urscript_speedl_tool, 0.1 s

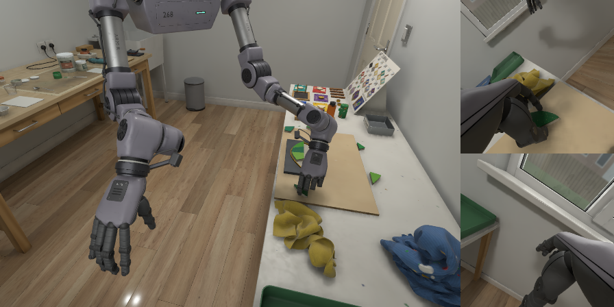R -178 447 349, 7 99 -12, -25 -10 -96, 96, tips 15 -12 123, 26 105 124, 5 106 125, -16 106 122, -40 102 103. L 260 594 700, -1 100 -3, 40 3 92, 17, tips 15 -24 124, 22 -69 126, 5 -44 74, -11 -40 67, -27 -37 60. Base. Camera 620, 1 55 84, 100 -2 0

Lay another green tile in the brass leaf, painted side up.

speedl(in_tool([0.000, 0.000, 0.000, 0.00, 0.00, 0.00]), a=5) # right
rq_move(0) # right
set_thumb([0.000, 0.000, 0.000]) # right
set_index([0.000, 0.000, 0.000]) # right
set_middle([0.000, 0.000, 0.000]) # right
set_ring([0.000, 0.000, 0.000]) # right
set_little([0.000, 0.000, 0.000]) # right
speedl(in_tool([0.000, 0.000, 0.000, 0.00, 0.00, 0.00]), a=5) # left
rq_move(224) # left
set_thumb([0.000, -0.011, 0.000]) # left
set_index([-0.002, 0.017, 0.000]) # left
set_middle([0.000, 0.000, 0.000]) # left
set_ring([0.000, 0.000, 0.000]) # left
set_little([0.000, 0.000, 0.000]) # left
set_base([0.000, 0.000, 0.00])
